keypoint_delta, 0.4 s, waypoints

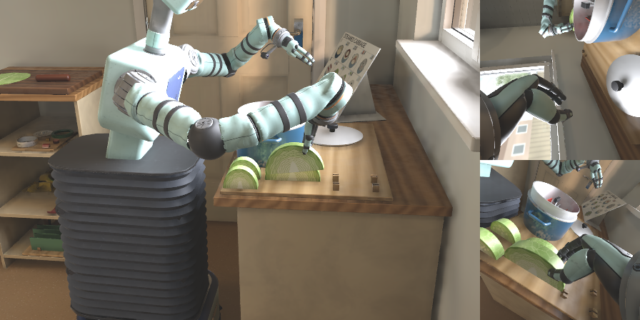R 152 460 1217, -25 97 4, 16 0 99, 19, tips 13 24 104, 17 56 105, 4 56 105. L 218 344 1710, 76 64 -11, -7 25 96, 20, tips 13 -23 104, 17 -56 106, 3 -56 106. Base. Camera 589, -1 37 93, 100 3 0

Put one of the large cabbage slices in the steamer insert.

R473402533503501545518501508t502521492i500485495m500493498 L500500500t500501500 B500500500
